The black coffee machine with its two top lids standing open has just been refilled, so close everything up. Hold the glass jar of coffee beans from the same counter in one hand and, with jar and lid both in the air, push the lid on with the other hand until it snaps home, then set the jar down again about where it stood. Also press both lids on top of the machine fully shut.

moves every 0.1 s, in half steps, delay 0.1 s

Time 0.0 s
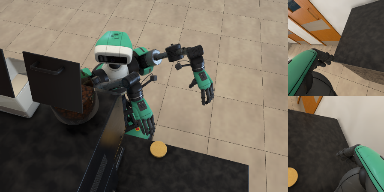C554 R504736386500600501551501414096t515488623i521606624m504606625r487607622l472604602e436742439 L569736425499600500449500586096t515512623i521394624m504394625r487393622l472396602e546743508

hold
R498496502 L498496502
R498486502e500488506 L498486502e500496494
R498472504e504474512 L498472504e498488490
R498460504e506462518 L496460504e494476492
R498454504498500500500e514456526 L498454504e490466492
R500446502e540452552 L498446502498500498500e480456490
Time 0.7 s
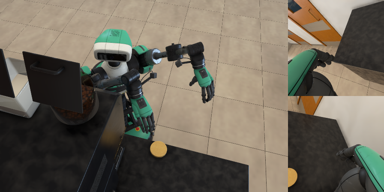C554 R503731386500600501551501414096t515488623i521606624m504606625r487607622l472604602e437737442 L568731425499600500449500586096t515512623i521394624m504394625r487393622l472396602e545740506

R496434506498500498500e534448554 L500440500e468448486
R494428514496500498500e510446534 L500446500500500500500e468448486
R490424516e492444520 L498450500e470448490
R490430516498500500500e490446516 L498454498e478452494
R490432514498500500500e490446514 L500454498e480452496
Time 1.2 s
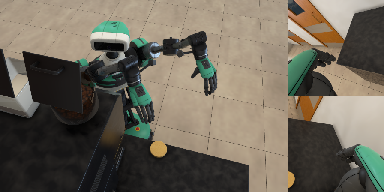C554 R502714389502600498551497414096t515488623i521606624m504606625r487607622l472604602e441723452 L568717426499600500449500586096t515512623i521394624m504394625r487393622l472396602e538727503

R492430514498500500500e490446514 L502454498e472448494
R494432514e492446514 L502452498e470446494
R494436512500500500500e494448512 L500454500e476448496
R494436510500500500500e494448510 L500452500e472446496
R496438508500500500500e494448510 L502454498e476446496
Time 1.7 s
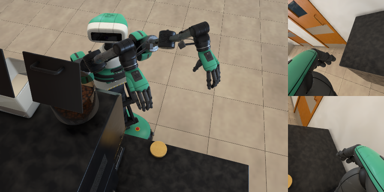C554 R499696393504600495551494414096t515488623i521606624m504606625r487607622l472604602e439708455 L568704426499600500449500586096t515512623i521394624m504394625r487393622l472396602e531713502

R496438508500500500500e494448508 L500454498e480448498
R496438508e494448508 L502454498e484450500
R498440506500500502500e496450508 L502452498e488450500
R498442506e496450506 L502454498e492452500
R500448504e498452504 L502456496e496456500
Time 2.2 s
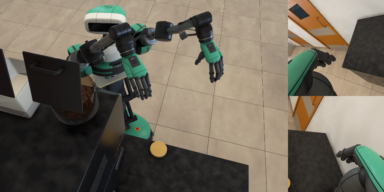C554 R498680396505600493551491414096t515488623i521606624m504606625r487607622l472604602e438694458 L568692425500600499449501586096t515512623i521394624m504394625r487393622l472396602e526699502

R500454502502502500500e498454502 L502462496e502460498
R500466500e500462500 L502472496e504468498
R500480498e500478498 L502484498e504482498
Le504498500
hold
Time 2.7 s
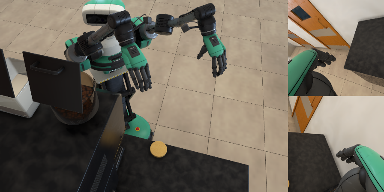C554 R498670396505600493550492414096t515488623i521606624m504606625r487607622l472604602e437684458 L569684425499600500449500586096t515512623i521394624m504394625r487393622l472396602e526689502

hold
hold
hold
Ri500501500
Rt500495498i500506497m500503498r500501500
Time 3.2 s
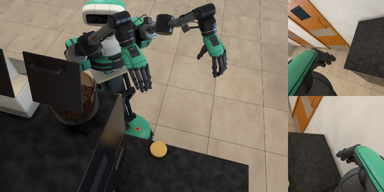C554 R498670396505600493550492414096t515488623i521606624m504606625r487607622l472604602e437684458 L569684425499600500449500586096t515512623i521394624m504394625r487393622l472396602e526689502

Rt497487494i500514493m500510495r500506497l500503498
Rt500481488i500520487m500516490r500511493l500507495
Rt501481486i500520486m500516488r500519487l498515488
Rt499488489r500514489l498516486
Ri500506493m500509492
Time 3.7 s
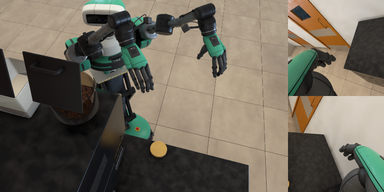C554 R498670396505600493550492414096t515469612i521623614m504621616r487618615l472611598e437684458 L569684425499600500449500586096t515512623i521394624m504394625r487393622l472396602e526689502

Rt499498498r500506494
Rr500505496l499504495
Rt502500499i500501499 Li500499500
Lt500505498i500494497m500497498r500499500
Lt499512494i500487493m500490494r500494497l500497498
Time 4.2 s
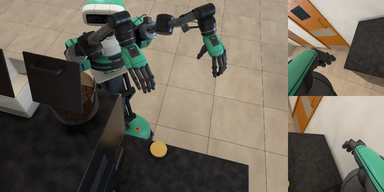C554 R498670396505600493550492414096t514464607i521629607m504630608r487630605l470624585e437684458 L569684425499600500449500586096t515512623i521394624m504394625r487393622l472396602e526689502

Lt499518489i500481488m500486491r500490494l500493495
Lt501519485i500481486m500480486r500481487l498485488
Lt499512490i500487488m500486489r500486489l498484486
Lt500506493m500491492
Lr500494494
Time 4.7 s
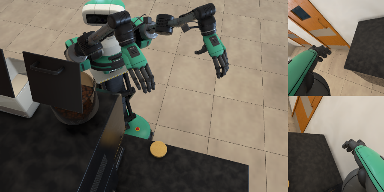C554 R498670396505600493550492414096t515464606i521630607m504630608r487631604l469624585e437684458 L569684425499600500449500586096t515534609i521374610m504373611r487376610l471382592e526689502

Lr500495496l499496495
R498496502498500500500t500503504i500496504m500496504r500496503l501497503e488498490 Li500499499
R492494508496498500500t500503503i500498502m500499501r500495504e448494460 L498504498e524512504
R482494516492498500500t500499500i500500501r500498502e418492442 L494508498e548526508
R476496520492500500500t500502502i500499500m500499500r500498502e424494452 L492512500e550528510
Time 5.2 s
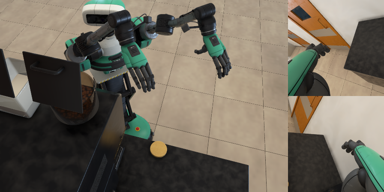C554 R497670397505600492551490414096t515466609i521627609m504628610r487628607l471620589e433684455 L569684425499600499449500586096t515536606i521370607m504370608r487369605l469376585e528690502

R478496520492500500500t500510506i500493504m500496502e444496472 L494510500e534520508
R480492522492500500500t500502502i500496503m500497503r500498502l500502498e454496480 L496512500e524514506
R466490534490502494500t500503502i500499501m500500501 L492522498e532522508
R446488552486504488500t500508505i500496502m500498501 L486532496e542532510
R428488564486504482500t500500501i500501500m501500500 L480544492e546542508
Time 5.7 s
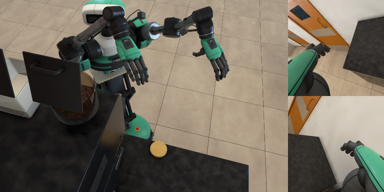C554 R491668403506598483550482415096t515470612i521624612m504626612r487625609l471620589e415683446 L567688424500600499449500586096t515536606i521370607m504370608r487369605l469376585e538696504

R418486572488506480500t500506503i500496502m500497501 L474548490500502500500
R414490577490506478500t500494497i500502500m500500501 L472556490
R414494579492506478500m500499501 L474558490502502502500
R418498576494504476500m500500501 L478558490
R424508572496498474500i500501499 L478558488
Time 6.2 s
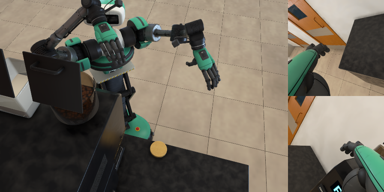C554 R471666421522593470540463416096t515471614i521623613m504625613r487625610l471621589e387686443 L561701422500600500450500586096t515536606i521370607m504370608r487369605l469376585e549708506

R436522558500492472500 L476560488
R456534536508486470500 L474558488
R480544516514480472500e434562488 L474558486500502500500
R502552500516476474500 L476558486e514528506
R518556492518476476500 L478558486t500500501i500501501m500500501
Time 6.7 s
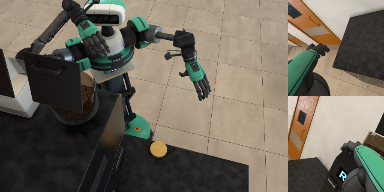C554 R459672434548584474535454419096t515469612i521624612m504624613r487625610l471621589e366698441 L554717419500600500450500587096t515536606i521370607m504370608r487369605l469376585e554719507

R530560486520476478500 L478558486
R536566482518474478500 L478560488r500501501l500500499
R540572478518474478500 L478558486
R540576478518474478500 L478558486t500499501m500501501
R538582480518476476500 L476558484500502500500t500499500l500499498
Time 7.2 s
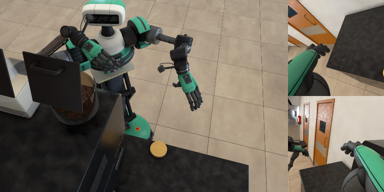C554 R467688431568574499544458421096t515469612i521624612m504624613r487625610l471621589e356716438 L548732415500600500450500587096t515536607i521371608m504370609r487370605l470377586e556726507

R538590482516476476500 L478558484t500499501i500501501m500501501r500501501l500498498
R536598488514476474500 L478556484
R528604494514478472500 L478556484m500501500r500501501l500499499e500520498
R514610500512480470500 L478558484t500499501i500501501m500501501
R504598504510484472500 L480550488i500501501r500501501l500501501
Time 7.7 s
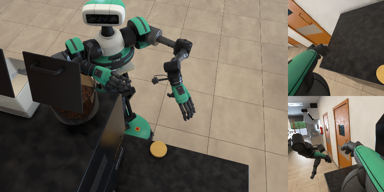C554 R477712429580555524552458425096t515469612i521624612m504624613r487625610l471621589e348731442 L542748411500600500451500587096t515535608i521372609m504371610r487371606l470376585e556733506

R496568506506490480500 L486534490t500495503i500503502m500502501
R494544506504494488500 L492522494t500499501i500501501m500501501
R494536504502496490500 L494518496
R496536504502498490500 L494518496500502500500
R496536502504498488500 L494518494
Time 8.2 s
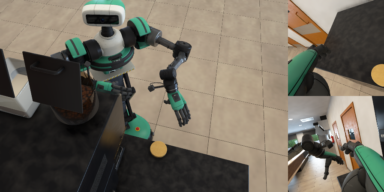C554 R476729430586539534550453428096t515469612i521624612m504624613r487625610l471621589e342737448 L539757409500600500451500587096t515532610i521374610m504373611r487372607l470378586e556737505

R492544502504496486500 L492522492i500501500m500501500r500501501l500500501
R480572500506494480500 L486538488
R468596498508494472500 L480552484t500499501i500501501r500502501l501501502
R458604496510496472500 L478558480t500496503i500503502m500501501
R448598490508502478500 L480556480t500498502i500502502m500502502r500502502l501501501
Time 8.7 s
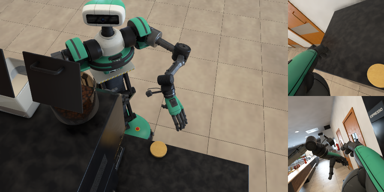C554 R472745431590523538544448427096t515469612i521624612m504624613r487625610l471621589e339739452 L536766406500600500452500588096t515533610i521374610m504374611r488373608l470379588e555741503

R434588486508506486500 L480558480t500495503i500502501m500501501r500501501
R424576480510510494500e484484528 L482558482t500502499i500499500l500499500e490516490
R420566472514516500500 L482558482t500499500i500501500m500501500r500501501l500501501
R420560466516520506500 L480556482t500493504i500505503m500503501r500502502l501502502
R422556462520522510500 L480560480500502500500t500498502i500502502m500502503
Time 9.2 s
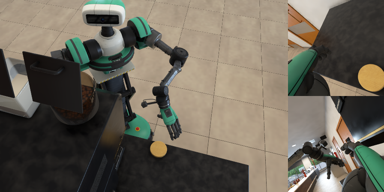C554 R455766426594509532532450419096t515469612i521624612m504624613r487625610l471621589e335737459 L530781401500600500452500588096t515530612i521376612m504375613r488375610l471380589e551747500

R426554462522524514500 L480558480t500497502i500502501m500501500r500502502l500501501
R436552466526524514500 L482558480t500505497i500498499m500499500r500501501
R446550470526522516500 L480556480t500501500i500499500m500501500r500502501
R454546476528520516500 L482556480t500495503i500504502m500503502
R458544480528518516500e492488528 L484552482t500499501i500502502m500502502r500502501l500501500
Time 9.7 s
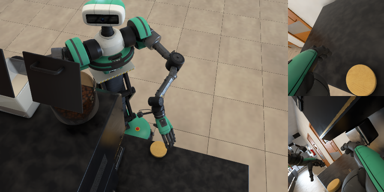C554 R437781417598515514518471406096t515469612i521624612m504624613r487625610l471621589e332731468 L525796395500600501453499588096t515528613i521378614m504377614r488378612l472383593e546753496

R464542486528518516500 L484546484t500497501i500503501m500501500
R468538488526516514500 L488536488t500503498i500498499m500499500
R476532492520514512500 L490526490t500498501i500501501m500500501
R484522494514510508500 L494518494t500489505i500506503m500503502
R492510498508504504500 Lt500501499i500499500m500500501
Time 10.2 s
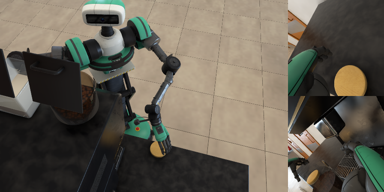C554 R427792413597524504505496400096t515469612i521624612m504624613r487625610l471621589e331728473 L521808392500600501453499588096t515526615i521380615m504378615r488380613l473387596e541758493

Lt500503499i500499500m500501501
hold
L500500500t500502499
L500500500
R502500500
R518510498 L504512498
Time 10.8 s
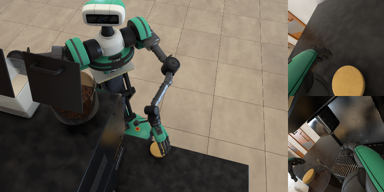C554 R426793413597526503503500400096t515469612i521624612m504624613r487625610l471621589e330727474 L521809391500600500453500588096t515525615i521381616m504380617r488380613l473387596e540758493

R540524496t500501500i500499501m500499501r500499501l500499501 L510528494t500499500m500501500r500501501
R558534494t500503501m500499500 L512540490
R566536494t500501500 L512542488i500502501m500501501l499499499e490508496
R566532498t500503502i500498501r500497502l501498502 L508540492t500499501m500500501r500502501
R562526500t500510505i500493503m500497501r500495504l501496504 L504536496t500493503i500505502m500502500r500503502l499500500
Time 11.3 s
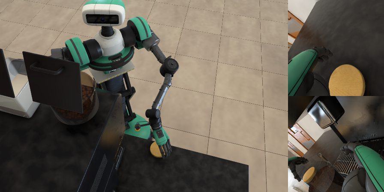C554 R437800411597526503504500400096t515471613i521623613m504623614r487624610l471620590e333736463 L523816390500600501453500588096t515524615i521382617m504381617r488381614l472387596e538761492

R556520502500502502500t500501501i500496503m500498503r500497502l501498502 L502534500498500500500t500499501i500503502m500503502
R550516504t500501501i500497503m500497504r500497502l500498502 L500532502t500496503i500501501m500502501
R534510504m500497503 L500522500t500487504i500506502m500504501
Rt500501501i500501500m500499500 Lt500501500i501500500m500501501
Rt500510504i500493503m500496501 L500500500t500498501i500502501m500501501
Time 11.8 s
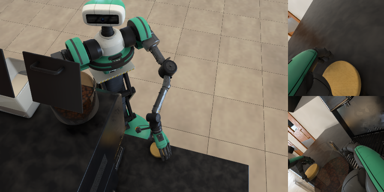C554 R451805412596526503503500400096t515475616i521618617m504620617r487619614l472616593e340744451 L524825389500600500453500588096t515517620i521386619m504384619r488384616l472389597e536764492

R498498500t500501501i500498501m500498502r500499501l500498501 Lt500491503i500506503m500503502r500505503l500503502
Rt500505503i500494504m500493505r500493504l500493505 Lt501476505i499513504m500508501r500506504l500504503
Rt500507505i500491506m500490507r500488507l500489508 Lt500502500i500499500m500502502r500502502l500507505
Ri500489506m500488506r500488506l500490508 Lt500513496i500497500m500505504r499505503l500509505
Rt500506503i500487504m500488503r500489503l501490507 Li500492497m500507504r499510502l500510505
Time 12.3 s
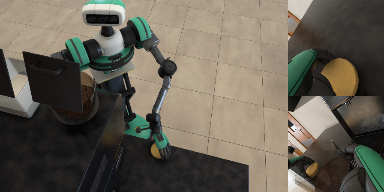C554 R451805412596526503503500400096t515482620i521612621m504612622r488612618l472609598e340744451 L524825389500600500453500588096t515505623i521394622m504390621r488388619l472394601e536764492

Rt500508502i500493502m500488501r500490501l501492505 Lm500511503r500514502
Rt500501500i500503499m500488500r500488500l500494503 Lm500510501r500511501l500502501
Rt500513503i500491502m500499500r500495500 Lm500511500l500502501
Rt501528505i500480504m500496501r500496501 Lt500489503i500506502m500502500r500496500l500495498
Rt501544503i500474503m500492501r500493501 Lt500473506i500514505m500504501r500495500
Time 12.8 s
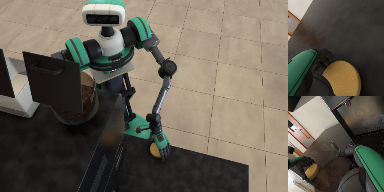C554 R451805411596526503503500400096t515488623i521604624m504599625r487599621l472595607e340744451 L524825389500600500453500588096t515519619i521386619m504403625r487403622l472404606e536764492

Rt501544503i500478503m500489501 Lt501458504i500522506m500507500l500496498
Rt501542502i499477503 Lt501467503m500514500
Lt501458501i500525505m501532497r500503500l500502501
Rl500502499 Lt501459500r500509500l500506503
Lr500513500l500510504
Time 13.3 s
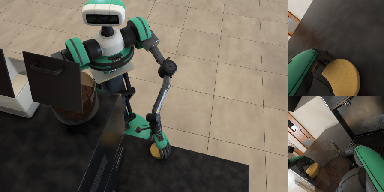C554 R451805412596526503503500400094t515491624i520601625m504600626r487600621l472594607e340744451 L524824389500600500453500588092t515506624i521399624m504399625r487399622l472400604e536764492

hold
Lr501505500
L498504502
R502488500 L494486506
R504474500 L490462512t499454500i499521502r501505501
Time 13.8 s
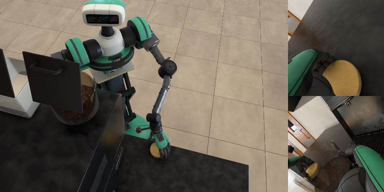C554 R451805412596526503503500400094t515491624i520601625m504600626r487599621l473594607e340744451 L524824389500600500453500588093t516509623i521401626m504402626r487406621l472410608e536764492

R506460502 L488430520
R506454504t505540502i501478503r502491501l499501500 L484408526e530464510
R512452508498498498500 L482394528t499453500i499518501m501526496r500503500e528458508
R520458510 L482392528e524456506
R528470510500496500500 L480394528
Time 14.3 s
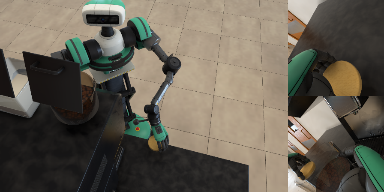C554 R452797412596526503503500400094t512491624i520601625m503600626r487600621l472596607e338741454 L520806393500600499453501588093t516510623i521403626m504403626r487407622l472410608e543757495

R534482510500494500500t506540502l500499500 L476396528
R538486510500494500500 L470400528
R538490512500494500500 L462404530
R536492514500494500500t506540502r501491502l500502499 L448412534t498454500i499518502r501504500e496460490
R536492514498494500500 L436422536
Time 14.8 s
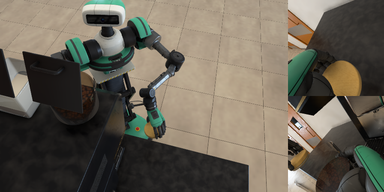C554 R462793414596526508508500400094t513491624i520601625m503600626r487600621l472595607e341743450 L513780400500600499453501588092t516510623i521403626m503403626r487406622l472410608e546748495

R532490512498494500500 L422440536
R528494510500494500500 L414458537
R518494506t506540502r501493501 L408476535
L404488533e466470472
L404496531e466456474
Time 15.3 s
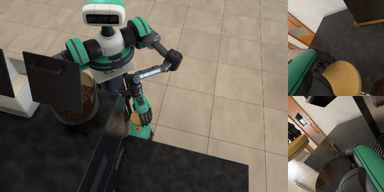C554 R470792417596526513513500401094t514491624i520601625m503600626r487600622l472597606e346746444 L494766409500600499453501588092t515510623i521403626m503403626r487406621l472410608e541742490

L406498533e462452476
L420498528e460468476
L438500522e468480482
L464498512e480482490
R500496502 L488498506t498455501i498517502m502526497r501505501
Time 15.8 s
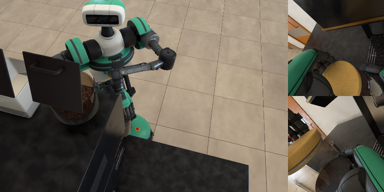C554 R470792417596526512513500401094t514491624i520601625m503600626r487600622l472597606e345746444 L471766416500600499453500588092t515510623i521403626m503403626r487406621l472410608e531733484

hold
hold
hold
hold
Rt506539502i500478503r500492501
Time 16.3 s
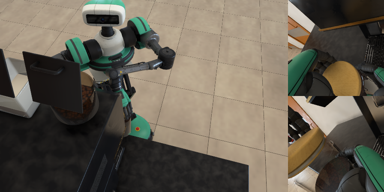C554 R470792417596526512513500401094t514491624i520601625m503600626r487600622l472597606e345746444 L470766417499600500453500588093t514511623i521403626m504403626r487407622l472410608e531731483

R498494504 L498498504
Lt500455501r500504501
hold
hold
L502500500502500504500
L504504498502500510500t501456501i498516502r501503500
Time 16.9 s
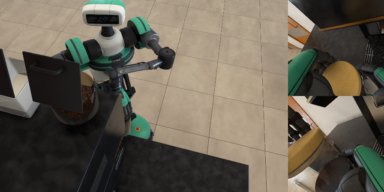C554 R470792417596526512513500401094t515491624i520601625m503600626r486600622l472597606e345746445 L470766417499600500453500588093t514511623i521403626m504403626r487406623l472410608e531731483

L506506496502500514500
L506508496502500514500
Rt504539502r501492501 L504508498502500512500
L500510500502500508500
L500510502
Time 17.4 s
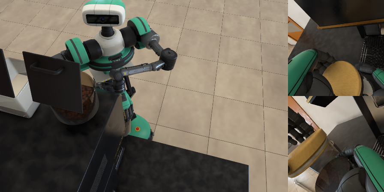C554 R470792417596526512513500401094t514491624i520601625m503600626r486600622l472597606e345746445 L471768416489599502453493588093t514511623i521403626m504403626r487406622l472410608e533735485

L500508502
L504506500
L506504500498500498500
L504506502496500492500
L498508504494500486500
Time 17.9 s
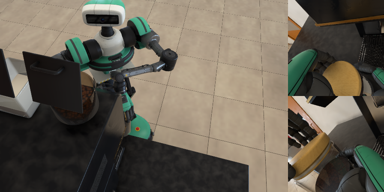C554 R470792417596526512513500401094t514491624i520601625m503600626r486600622l472597606e345746445 L471770416488599502453492588093t514511623i521403626m504403626r487406622l472410608e534736485

L494508504496500488500
L494508504
L496506504
Lt501457501i498515501m501527497r500504501
hold
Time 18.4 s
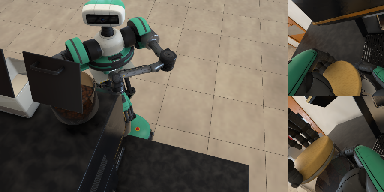C554 R469792417596526512513500401094t514491624i520601625m503600626r486600622l472597606e345746445 L471772416495600499453498588093t515511623i520403626m504403626r487406622l472410608e533736484

hold
Rt504538502 Li499515502r501502500
hold
L498502502
L500510502
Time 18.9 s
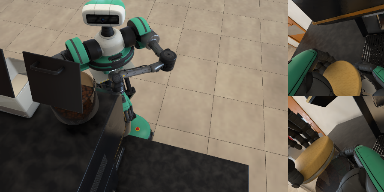C554 R470792417596526512513500401094t513491624i519601625m503600626r486600622l472597606e345746445 L471773416495600499453498588093t516510623i520403626m503403626r487406623l472410608e533736484

L500516502
L500520502
R500490502t505541502i501476503m502490500r502494501 L500518502500500500500t499457501m502527497r500503501
hold
hold
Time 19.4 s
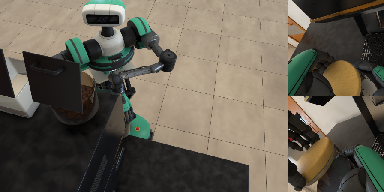C554 R469793417596527512513501401094t509492623i518601625m502601625r486601621l472597606e345746444 L471775416495600499453499588093t515511623i520403626m503403626r487407623l472410608e533737484

Lt499457501r501501500
hold
L498506502
L498498502
L498496502t499479503i500507501m501514500r500501500
Lt500501500i500501500m500501500r500501500
Rt506541502r501494501 Li500499500m500499500r500499500l500499500
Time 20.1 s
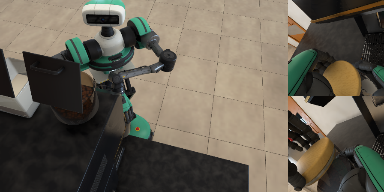C554 R469793417596526512513501401094t509492623i518601625m503601625r486601622l472597606e345746445 L471774416495600499453499588093t515511623i520403626m503403626r487406623l472410608e533737484

Lt500501500i500498500m500498500r500498500l500498500
Lt500499500m500498500r500497500l500498500
Lt501500500i500497500m500497500r500496500l500497499
L500498502t501503498i500492497m501491498r500488498l500491496
Li501491496m501490497r500487497l500487494
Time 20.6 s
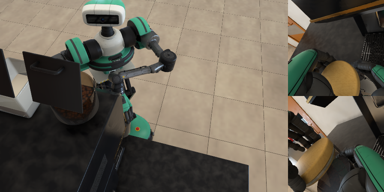C554 R470792417596526512513500401094t508492623i519601625m503601625r487601621l472597606e345746445 L471775416495600499453498588096t515515622i520399626m503400626r487403623l472407608e533737484

Li501493497l501489494
Lt500499500r500495498
L500484502t500503498i500495497m500494497r500494496l500492494
L502456504t500503498l499493495
R490498504500504498500 L514440516t500504497i500494496m500494496r500494496l499493495
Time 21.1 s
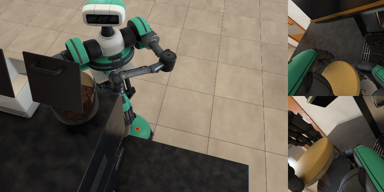C554 R470792417596526512513500401094t508492623i519601625m503601625r487601621l472597606e345746445 L471774416495600499453498588096t515518620i521390622m504389623r487389619l473393601e533737484

R476500508500512494500t508541503 L536444538t500503499m500497498e540470528
R452504500500514494500 L560460558e562460548
R426508482500510494500 L574474574e578472566
R420518470500506496500 L580484580l500499499e578490574
R436534474 L580490580e572504578
